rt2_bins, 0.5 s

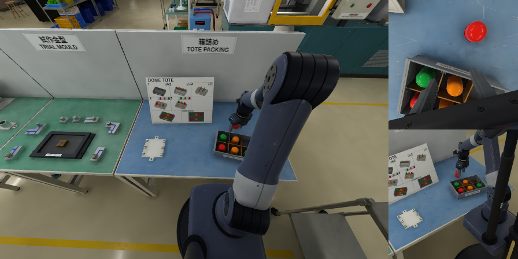R 489 -74 99, 4 2 -100, 40 -92 0, 60. Base. Camera 14 156 713, 59 2 -80, 3 -100 0

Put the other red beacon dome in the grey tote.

0 187 100 123 125 137 117 116 128 128 128
